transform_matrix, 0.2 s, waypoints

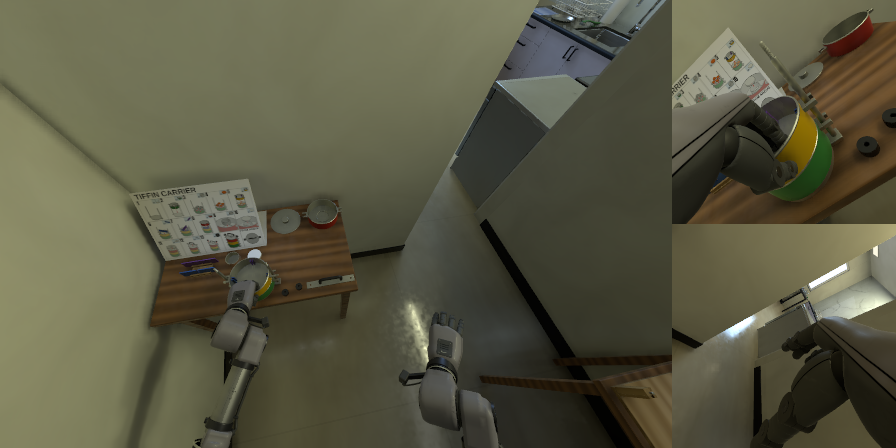R 362 -267 156, 25 -40 -88, 96 2 27, 96, tips 15 -12 123, 26 105 124, 5 106 125, -16 106 122, -40 102 103. L 380 334 93, 19 10 -98, -92 -34 -21, 1, tips 16 -38 123, 21 -57 126, 5 -52 124, -12 -62 121, -31 -60 109. Base. Head 12 58. Camera 228 14 886, 53 11 -84, 21 -98 0
right matrix: 0.094 0.963 0.254 0.362 0.915 0.017 -0.403 -0.267 -0.392 0.270 -0.879 0.156; gripper: 0.096; thumb: 0.015 -0.012 0.123; index: 0.026 0.105 0.124; middle: 0.005 0.106 0.125; ring: -0.016 0.106 0.122; little: -0.040 0.102 0.103
left matrix: 0.348 -0.918 0.189 0.380 -0.937 -0.335 0.099 0.334 -0.027 -0.211 -0.977 0.093; gripper: 0.001; thumb: 0.016 -0.038 0.123; index: 0.021 -0.057 0.126; middle: 0.005 -0.052 0.124; ring: -0.012 -0.062 0.121; little: -0.031 -0.060 0.109
base: 0.000 0.000 0.000
head: 0.206 1.004

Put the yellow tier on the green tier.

right matrix: 0.104 0.963 0.247 0.362 0.917 0.004 -0.400 -0.267 -0.386 0.268 -0.883 0.156
left matrix: 0.348 -0.917 0.193 0.380 -0.937 -0.335 0.101 0.334 -0.028 -0.216 -0.976 0.099; gripper: 0.022; thumb: 0.015 -0.027 0.124; index: 0.022 -0.068 0.125; middle: 0.005 -0.065 0.125; ring: -0.013 -0.074 0.121; little: -0.033 -0.072 0.110
